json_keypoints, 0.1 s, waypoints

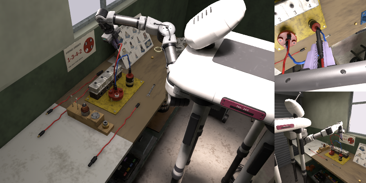R 743 -245 332, -22 -31 -93, -10 -94 33, 13. Base. Camera 30 824 1145, 34 -65 -68, -87 -49 4
{"arm": {"points": [768.9, -207.7, 443.2, 744.6, -228.9, 326.4, 741.4, -260.3, 337.5]}, "base": [0.0, 0.0, 0.000]}

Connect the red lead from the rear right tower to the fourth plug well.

{"arm": {"points": [801.8, -212.9, 421.6, 769.3, -251.4, 312.2, 773.6, -269.6, 319.2]}, "base": [0.1, 0.1, 0.000]}
